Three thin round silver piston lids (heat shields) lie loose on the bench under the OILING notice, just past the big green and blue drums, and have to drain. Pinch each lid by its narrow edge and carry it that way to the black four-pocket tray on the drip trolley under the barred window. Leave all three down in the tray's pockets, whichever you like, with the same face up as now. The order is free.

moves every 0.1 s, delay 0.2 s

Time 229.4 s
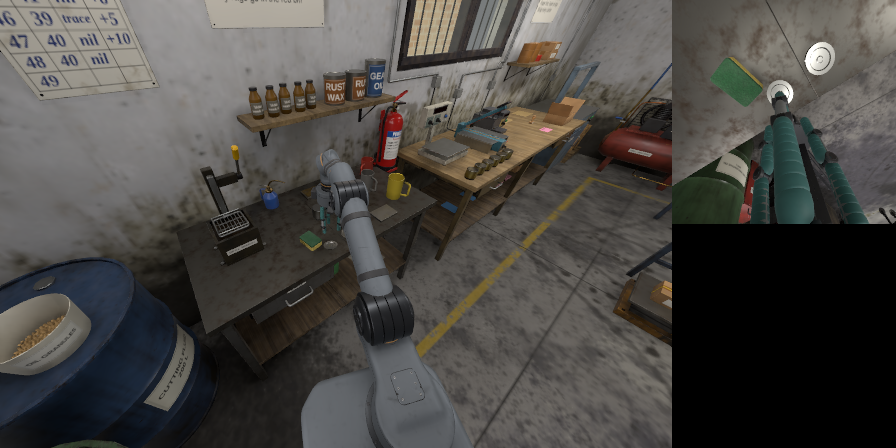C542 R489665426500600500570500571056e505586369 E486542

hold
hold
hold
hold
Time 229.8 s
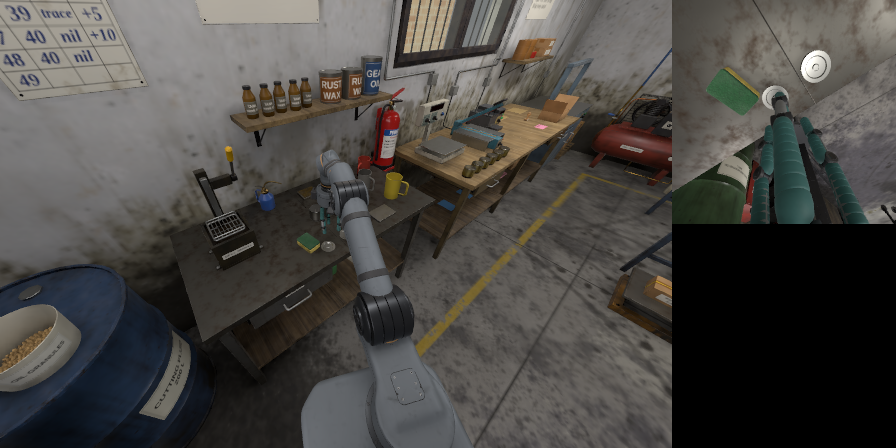C542 R490666425500600499570500571056e505586368 E486542

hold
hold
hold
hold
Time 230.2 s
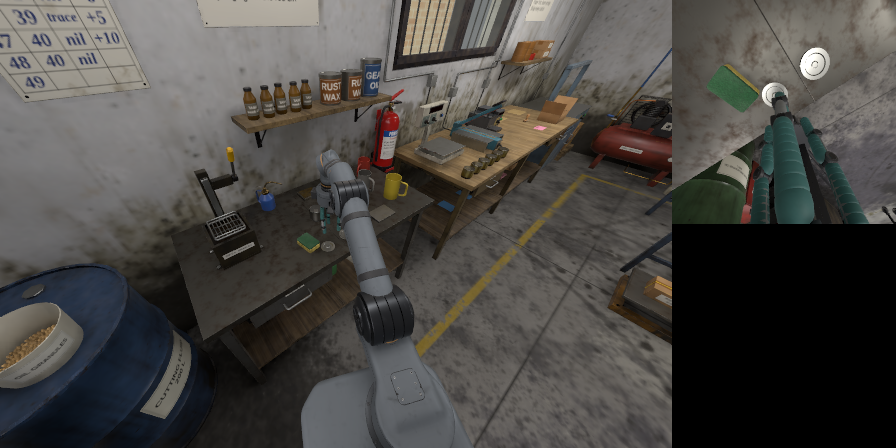C542 R489665426500600500570500571056e505586368 E486542

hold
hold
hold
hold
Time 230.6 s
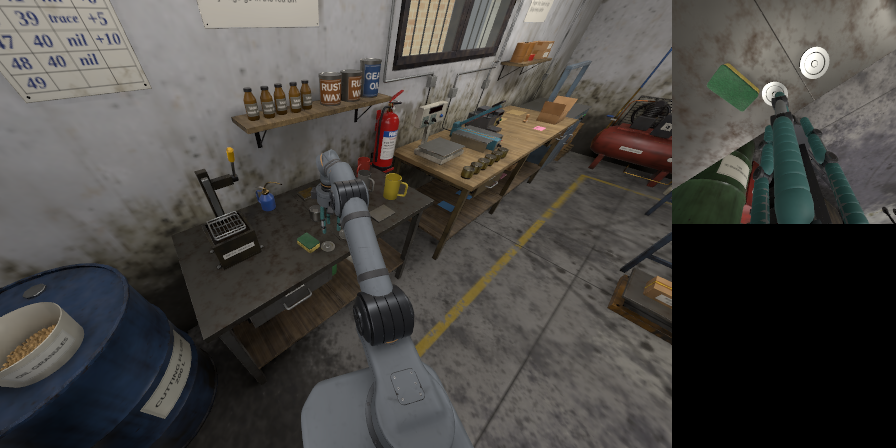C542 R489665426500600500570500571056e505586369 E486542

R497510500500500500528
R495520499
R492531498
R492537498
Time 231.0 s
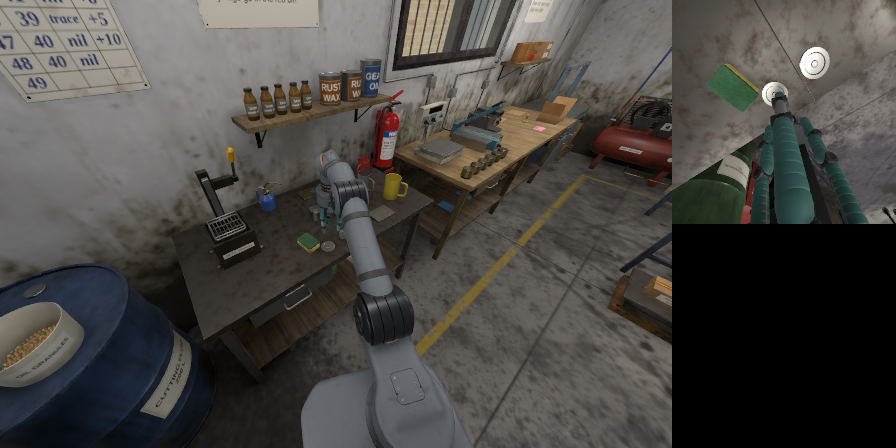C542 R489666426500600500570500571056e504586369 E486542

R494535498
R496527500
R498517500500499501500
R499509500
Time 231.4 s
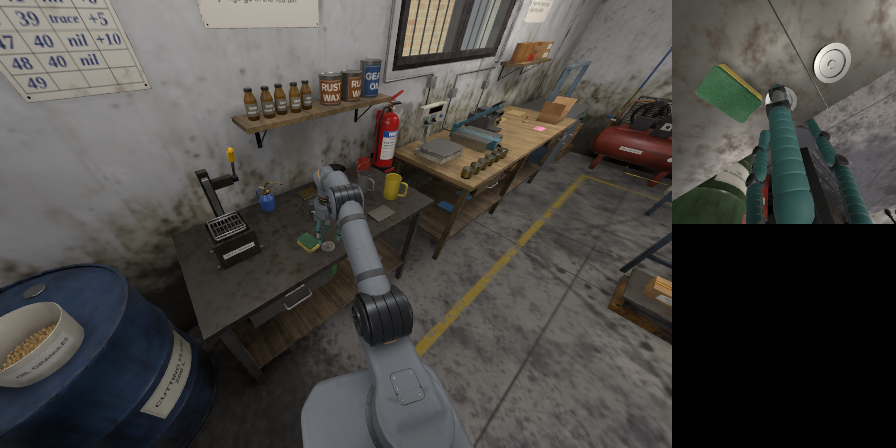C542 R486681425501600500570500571084e502591370 E486542

R501504500500500500500
hold
hold
hold
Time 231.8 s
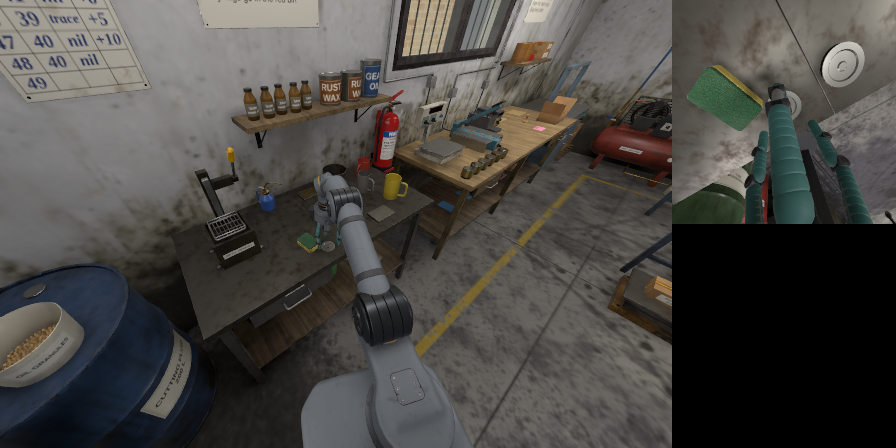C542 R486686425500600500570500572084e502594371 E486542

R500507501
R501515502501500500493
R501517502
R500514501
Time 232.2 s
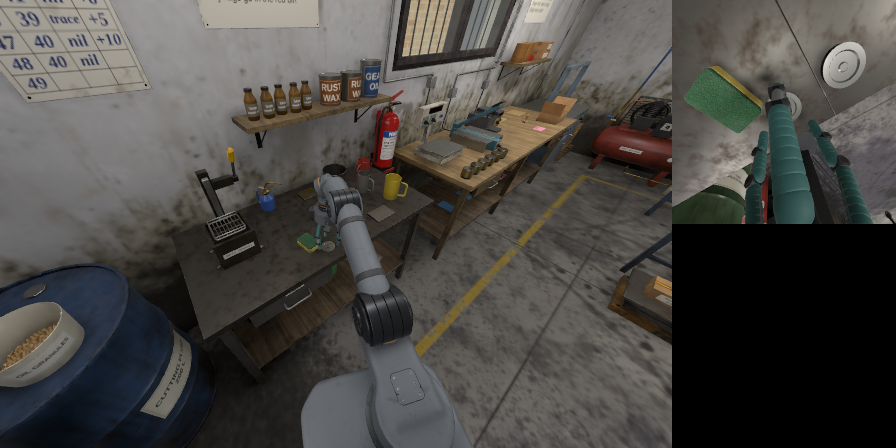C542 R486688425500600500570500572083e502594372 E486542

R500509500
R500506500
R500503500
hold
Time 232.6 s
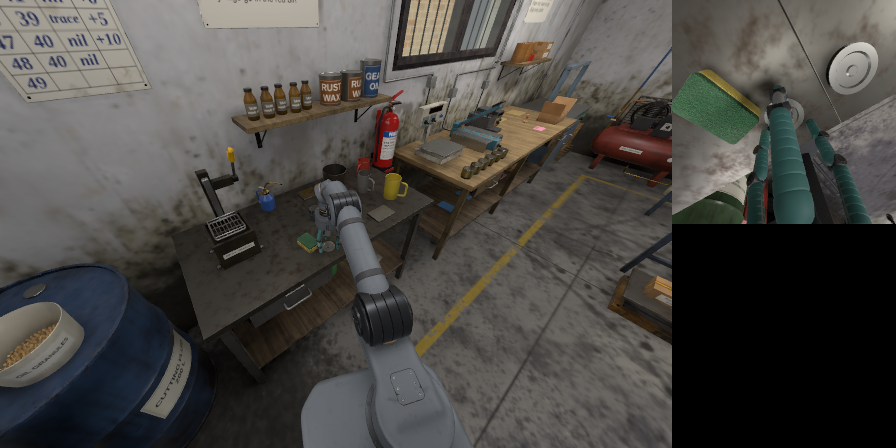C542 R486694425500600500570500572077e501598372 E486542

hold
R500500500500500500479
hold
hold
hold
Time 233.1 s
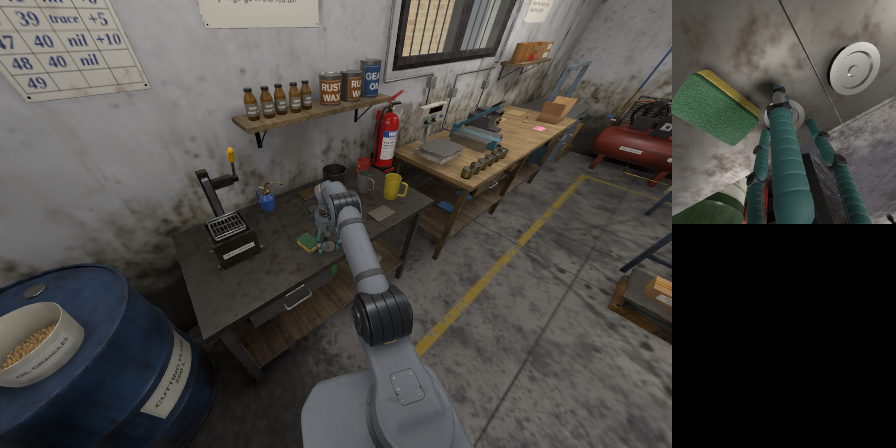C542 R486694425500600501570500571077e501598373 E486542

hold
hold
hold
hold
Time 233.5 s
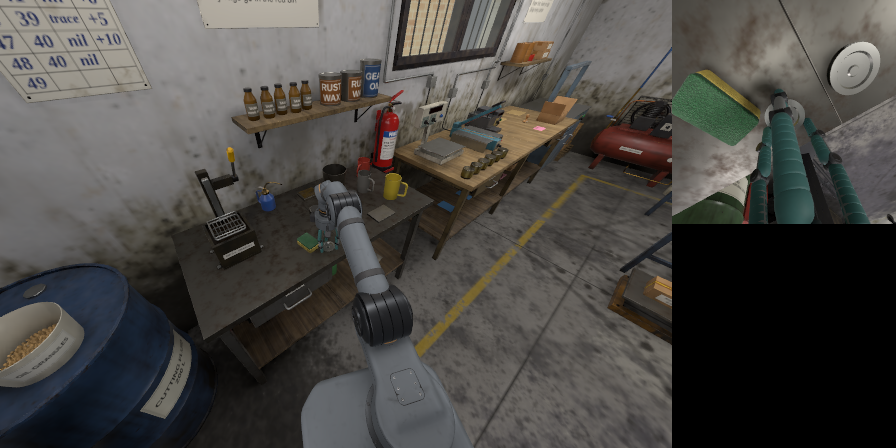C542 R486694425500600500570500571065e501598373 E486542

hold
hold
R500496500
R500490500
R500482500
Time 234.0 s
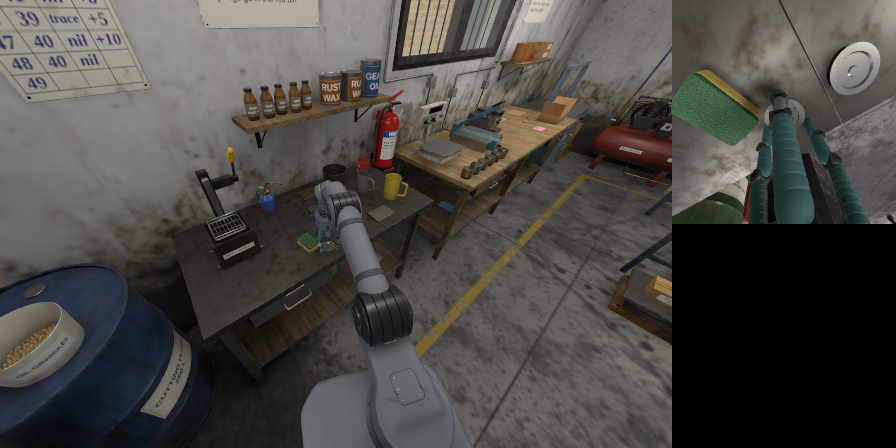C542 R486694425500600500570500571064e501598373 E486542

R500475500
R500467499
R500460499499500500500
R501459498
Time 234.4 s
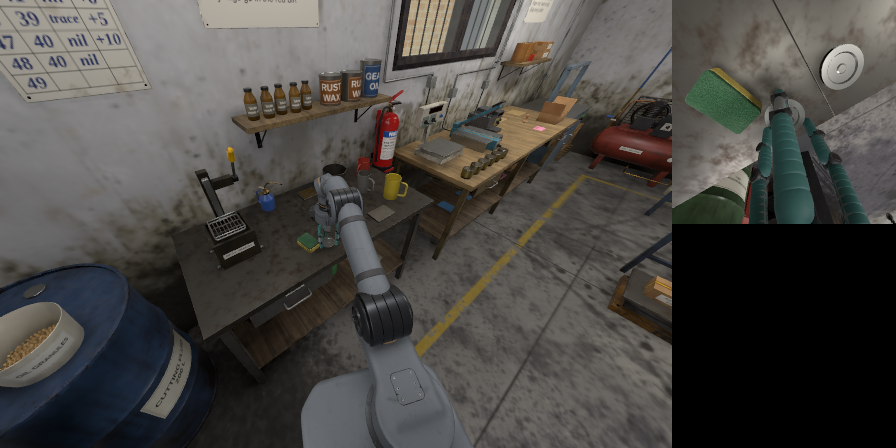C542 R486685426500600501570499571064e502594371 E486542

R501463498
R501472498
R500482498
R500492499
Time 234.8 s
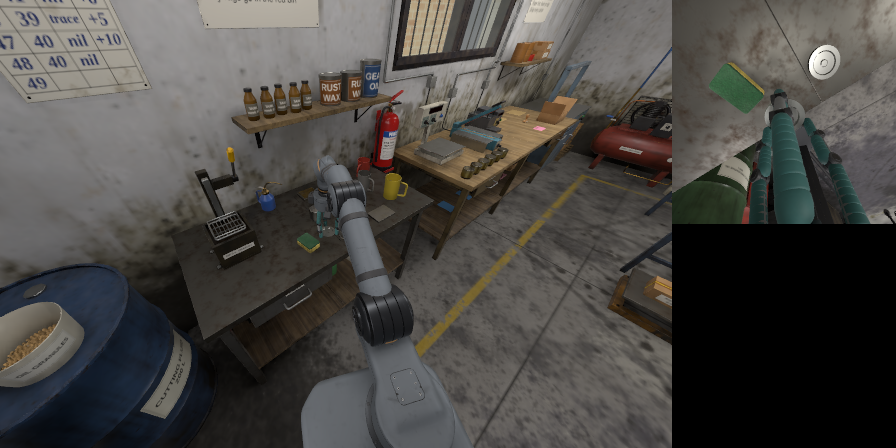C542 R486668425500600500570500571064e503587369 E486542

hold
hold
R500500500
hold
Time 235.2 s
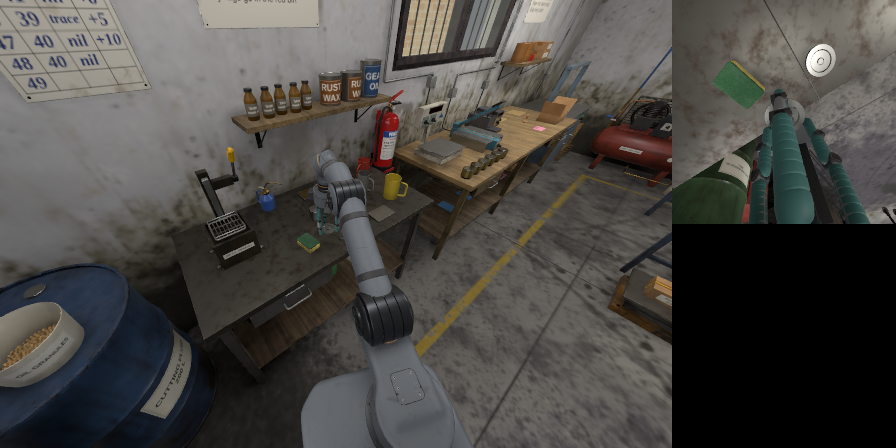C542 R486665425500600500570500571064e503585368 E486542

R501500500 B500499501
B498499504
B495498508
B492496513
B489496517
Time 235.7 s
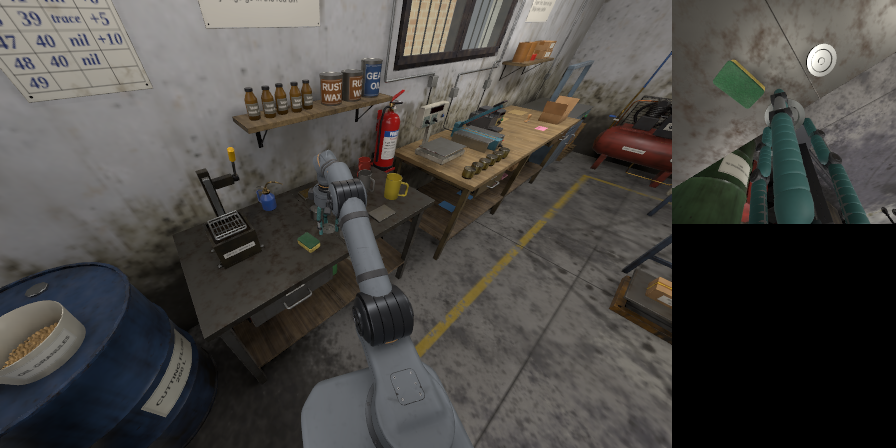C542 R487665425500600500570500571064e503585368 E486542

B487495522
B484493526
B480492530
B477492534
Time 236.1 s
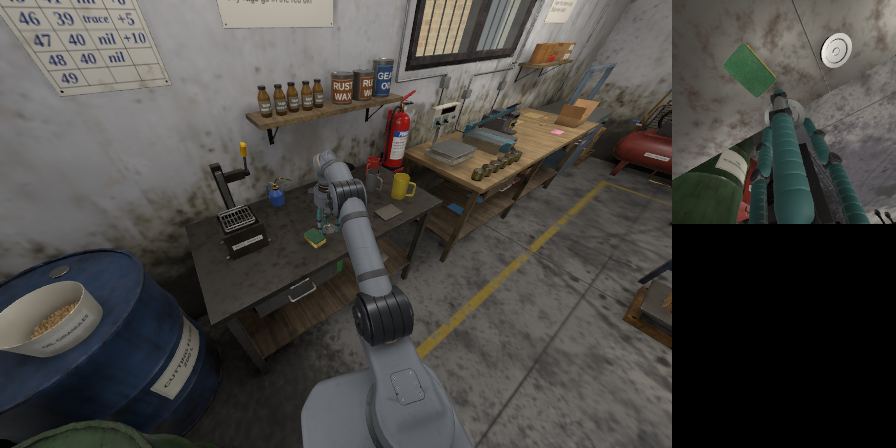C542 R487665425500600500570500571064e503585368 E486542

B473492538
B470491541
B466491545
B462492548
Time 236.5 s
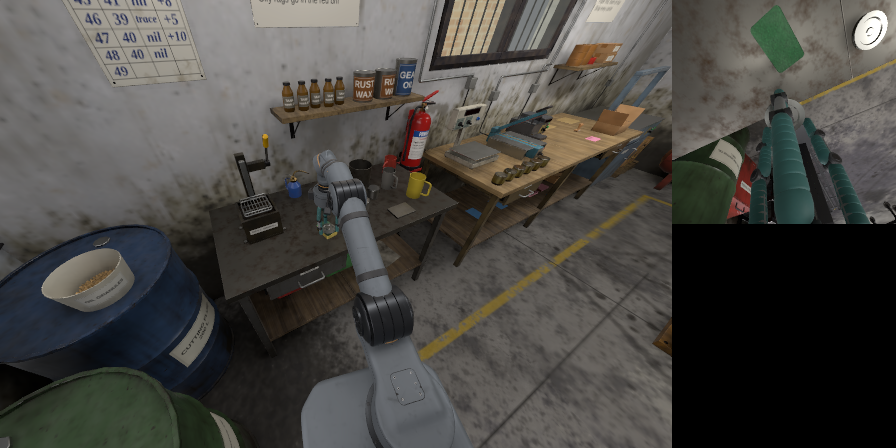C542 R487665425500600500570500571064e504585370 E486542

B457492552
B454493555
B450495557
B446497560
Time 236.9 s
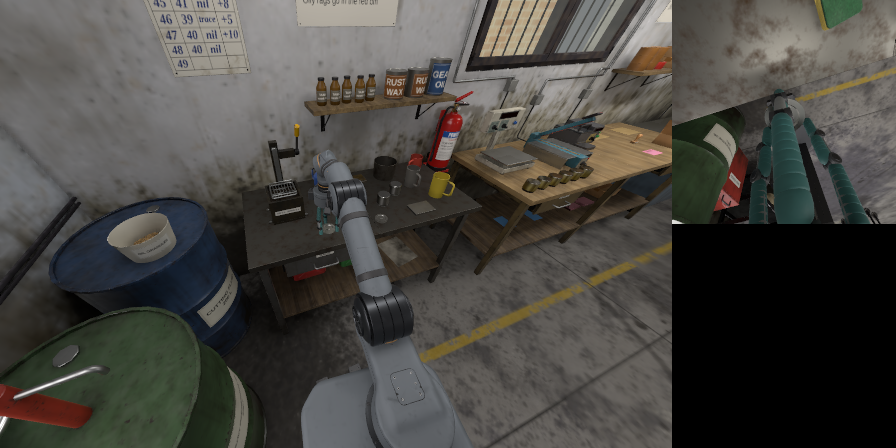C542 R487665425500600500570500571064e505586371 E486542

B442499562
B439502564
B436505567
B434508568
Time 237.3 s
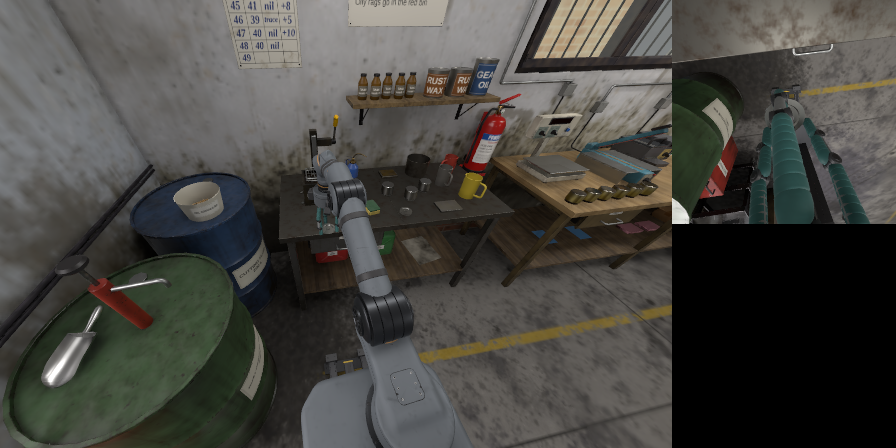C542 R487665425500600500570500571064e505586372 E486542

B432512570
B431517571
B430521572
B430525572
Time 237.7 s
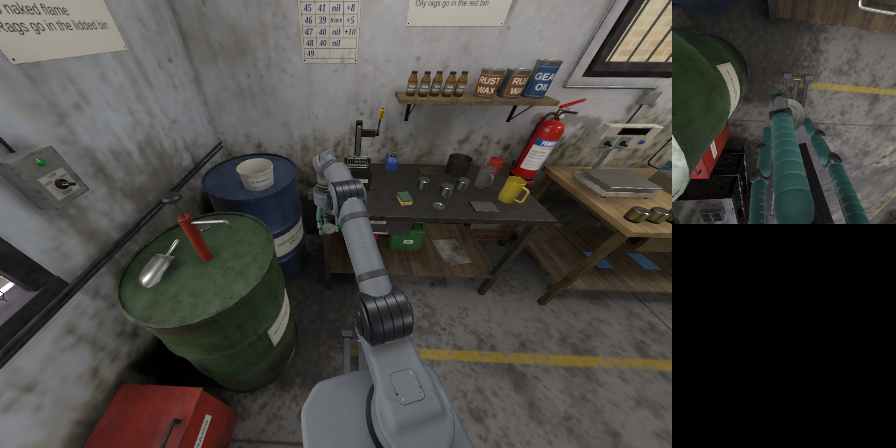C542 R487665425500600500570500571064e506586373 E486542

B431529572
B433532572
B435536572
B438540572
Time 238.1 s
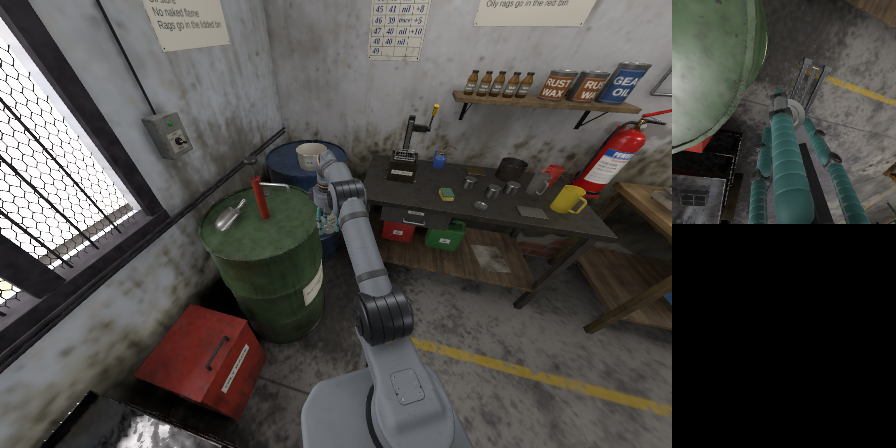C542 R487665425500600500570500571064e507586373 E486542

B442542571
B446543570
B450545569
B454546567
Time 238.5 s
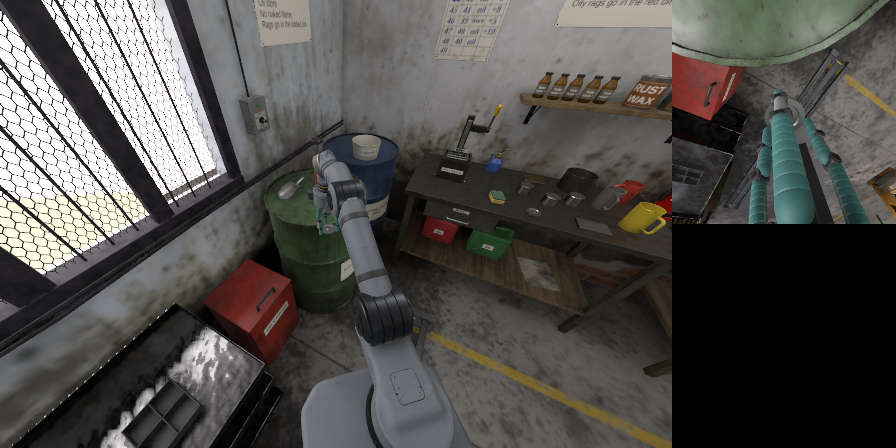C542 R487665425500600500570500571064e508585373 E486542

B458546565
B463545563
B468544561
B472543559
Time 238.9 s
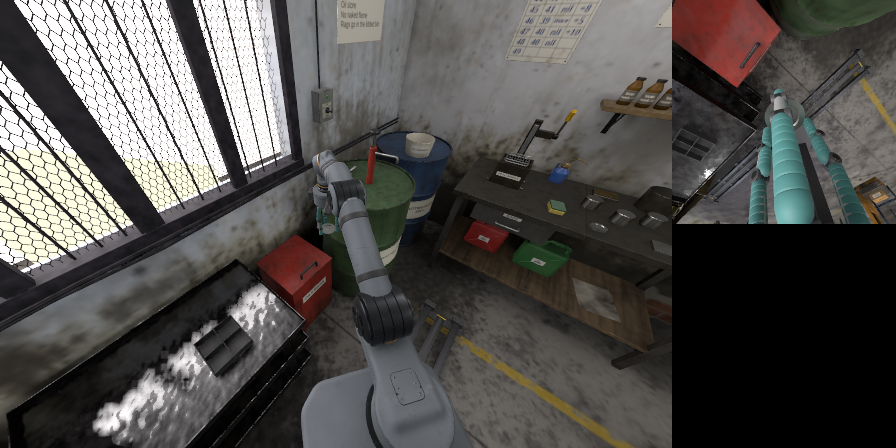C542 R487665425500600500570500571064e508585372 E486542

B475541556
B479538553
B483536550
B486533546
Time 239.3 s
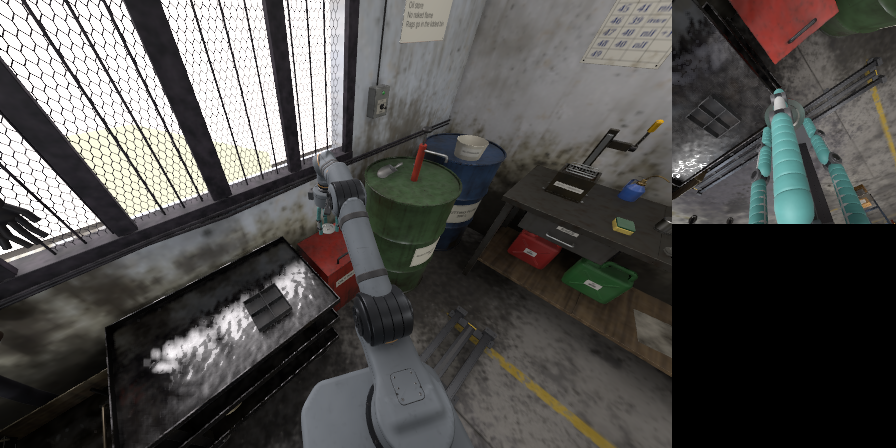C542 R487665425500600500570500571064e508585371 E486542

B488530542
B490527539
B493524536
B495521531
